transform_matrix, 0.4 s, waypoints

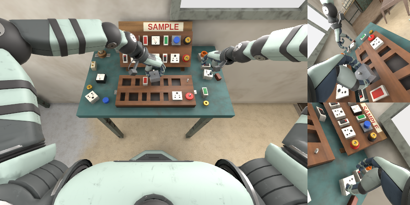R 563 -266 68, 0 0 -100, 94 35 0, 54, tips 13 6 104, 20 72 105, 5 73 105, -8 34 55. L 504 -5 91, 0 1 -100, -22 98 0, 38, tips 12 -14 104, 20 -65 105, 5 -65 105, -9 -35 47. Base. Head 0 63. Camera 118 -1 572, 45 0 -89, 0 -100 0
right matrix: -0.352 0.936 -0.001 0.563 0.936 0.352 -0.001 -0.266 0.000 -0.001 -1.000 0.068; gripper: 0.054; thumb: 0.013 0.006 0.104; index: 0.020 0.072 0.105; middle: 0.005 0.073 0.105; ring: -0.008 0.034 0.055
left matrix: -0.976 -0.217 0.005 0.504 -0.217 0.976 0.006 -0.005 -0.006 0.005 -1.000 0.091; gripper: 0.038; thumb: 0.012 -0.014 0.104; index: 0.020 -0.065 0.105; middle: 0.005 -0.065 0.105; ring: -0.009 -0.035 0.047
base: 0.000 0.000 0.000
head: -0.001 1.100

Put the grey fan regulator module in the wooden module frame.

right matrix: -0.466 0.885 0.002 0.616 0.885 0.466 0.002 -0.326 0.001 0.003 -1.000 0.047; index: 0.020 0.073 0.105; ring: -0.008 0.034 0.056
left matrix: -1.000 -0.010 0.002 0.503 -0.010 1.000 0.005 -0.104 -0.002 0.005 -1.000 0.078; gripper: 0.024; thumb: 0.014 -0.038 0.098; index: 0.019 -0.052 0.103; middle: 0.005 -0.053 0.102
